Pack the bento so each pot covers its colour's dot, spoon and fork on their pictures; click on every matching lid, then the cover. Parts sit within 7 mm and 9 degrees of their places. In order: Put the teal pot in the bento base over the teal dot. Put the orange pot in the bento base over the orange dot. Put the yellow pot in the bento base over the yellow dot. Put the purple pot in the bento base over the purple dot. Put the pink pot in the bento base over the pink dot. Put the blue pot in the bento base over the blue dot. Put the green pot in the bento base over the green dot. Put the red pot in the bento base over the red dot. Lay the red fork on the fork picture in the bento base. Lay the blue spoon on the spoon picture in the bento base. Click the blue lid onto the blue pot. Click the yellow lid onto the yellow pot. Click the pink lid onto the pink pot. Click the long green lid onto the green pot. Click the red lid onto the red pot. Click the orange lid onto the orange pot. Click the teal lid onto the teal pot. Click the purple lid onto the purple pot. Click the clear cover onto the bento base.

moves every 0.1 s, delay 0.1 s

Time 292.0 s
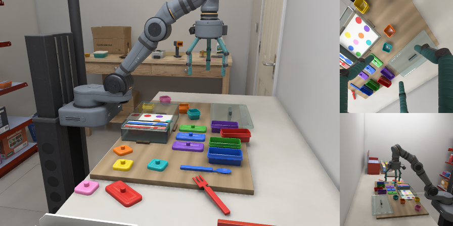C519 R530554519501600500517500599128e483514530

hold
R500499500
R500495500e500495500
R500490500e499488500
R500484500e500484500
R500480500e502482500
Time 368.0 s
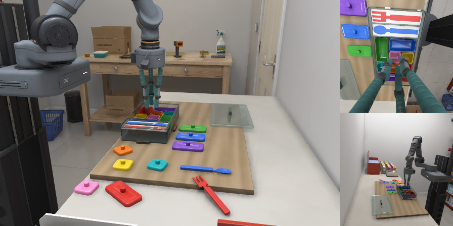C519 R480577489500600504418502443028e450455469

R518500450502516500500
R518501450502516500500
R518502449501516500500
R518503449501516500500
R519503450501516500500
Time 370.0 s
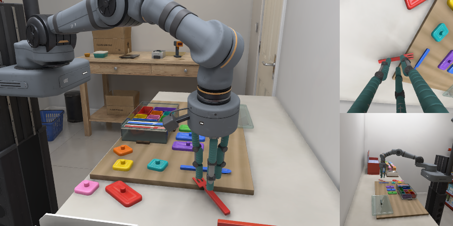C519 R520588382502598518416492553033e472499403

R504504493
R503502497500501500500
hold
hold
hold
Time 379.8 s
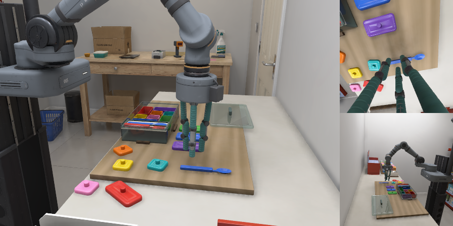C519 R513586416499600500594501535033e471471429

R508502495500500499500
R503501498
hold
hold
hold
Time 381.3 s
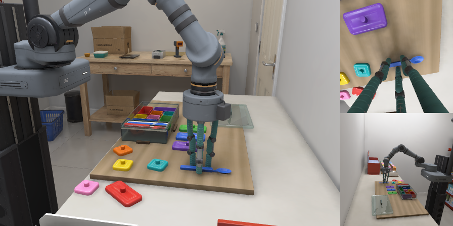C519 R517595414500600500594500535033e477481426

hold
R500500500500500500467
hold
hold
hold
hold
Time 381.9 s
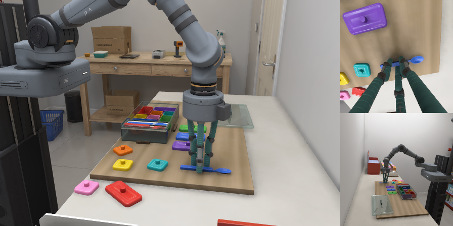C519 R517595414500600500594500535023e477481426

hold
hold
hold
hold
hold
R500487501
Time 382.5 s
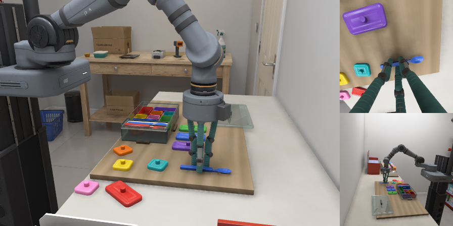C519 R517595414500600500594500535022e477481426

R498474504
R490466513
R481466524
R475471533500499500500
R471479540e475473521
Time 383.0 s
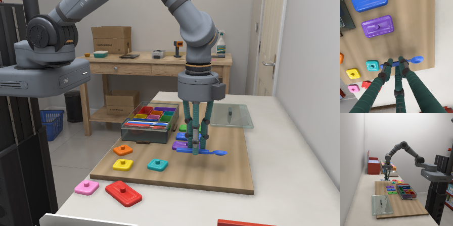C519 R511581421501600499594499535022e467465433

R469487542
R468492543
R468496543
R468498544
R467499544500499500500
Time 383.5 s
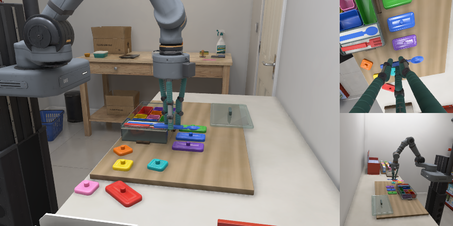C519 R494575443501600499593499536022e455455445

R467501544
R469502542
R471503539
R477503532e490499516
R483503523e490502509
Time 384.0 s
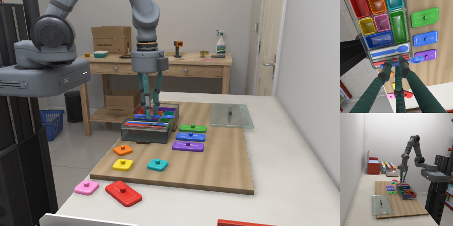C519 R477576465502600499593499536022e448450458

R489502514e494502505
R495501507e496502501
R499501504
hold
hold
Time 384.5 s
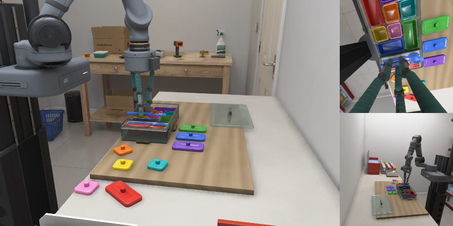C519 R473577471501600499593499536022e446451459

hold
hold
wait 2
R500508499
R501515499500499499500e507511502
R501516500
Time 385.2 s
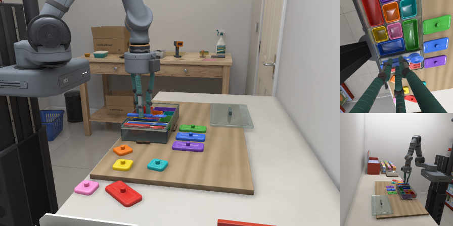C519 R473580471502600499593499537022e448454460

R500511500
R500507500
R500504500500500500510
R500502500500500500506
hold
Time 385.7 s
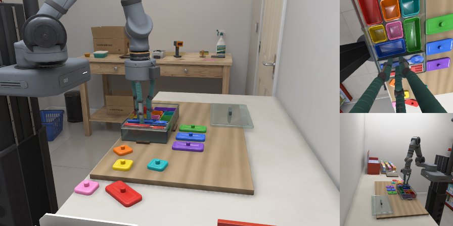C519 R473583471502600500593498537027e450456461

hold
hold
hold
R505491499500498500500
R513481498500494500494
R529481496500489500500
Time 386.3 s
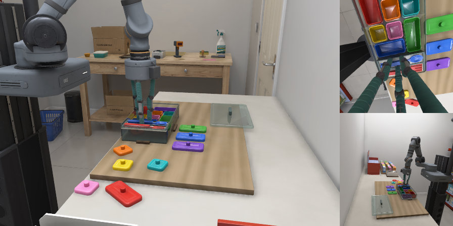C519 R475581471502600500592498539028e449454459

R544487494499485501500
R553495492499484501500
R554501492500483501500
R552507492500483500500
R547513492500484500500
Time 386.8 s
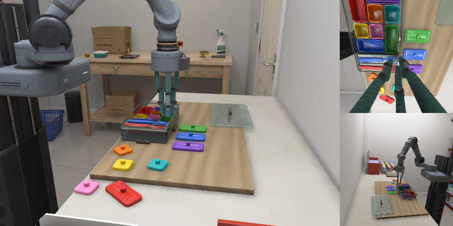C519 R499577467500600500577500564022e463460457

R535517494500487499500
R522519497500490499500
R510514498500494499500
R503508499
R500503500499499499500
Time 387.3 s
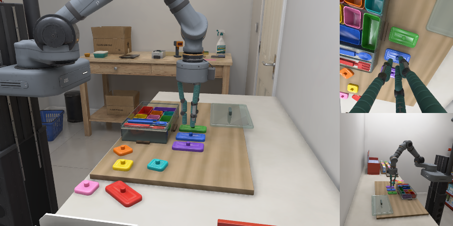C519 R513585465499600500564500577022e473469457

hold
R500500501
hold
hold
R501510500
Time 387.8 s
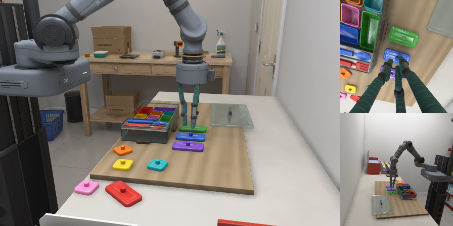C519 R513585466500600500563500577022e473469458

R502519500501500500500
R502521500
R501516499
R500510500500500499500
R500505500
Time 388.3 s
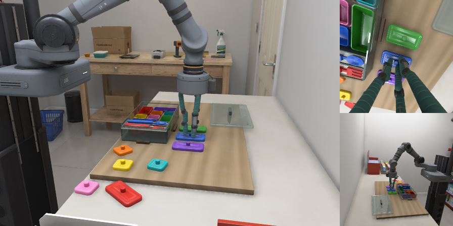C519 R514594465500600500563500577022e477474458

hold
hold
R500502500500500500478
hold
hold
hold
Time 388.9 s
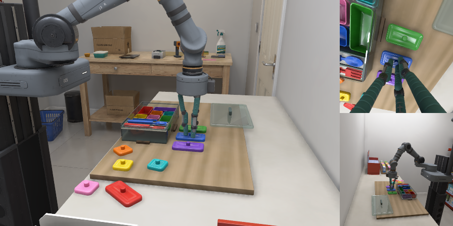C519 R514594465500600500563500577013e477474458

hold
hold
hold
hold
hold
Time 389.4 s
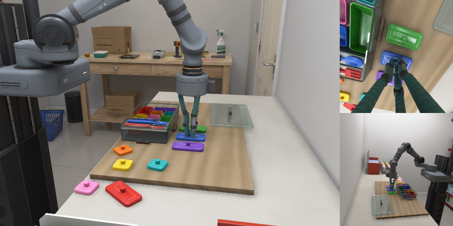C519 R514594465500600500563500578012e477475458

hold
R500488500
R499474500
R495461501
R488455503
R475459506
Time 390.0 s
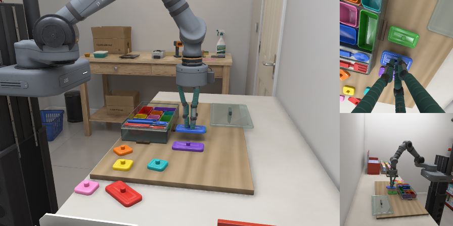C519 R512582466501600500563499577011e469464457

R462468508
R453482509e463479499
R449495510500499502500
R449505510
R453510510
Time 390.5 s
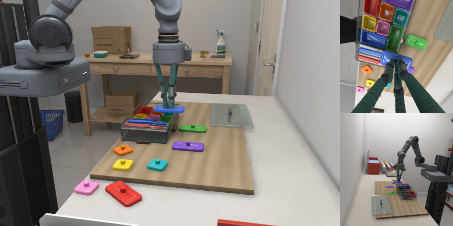C519 R492570469501600500563499578011e453454457

R461510508
R472508506
R483506503
R492503502
R497501501
